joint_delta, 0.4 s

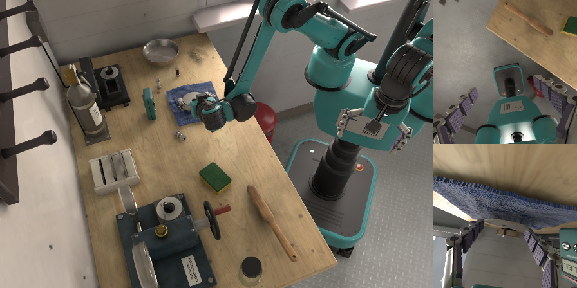R joints 33 52 159 -58 100 -82, 293 -606 33, -61 -60 -53, 69 -72 2, 90. L joints -25 8 100 0 90 25, 462 -25 296, 0 0 -100, 0 -100 0, 116. Torso joints 213. Camera 1096 -148 1032, -53 -24 -81, -41 91 0

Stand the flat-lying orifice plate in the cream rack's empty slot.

R516351279633492688481
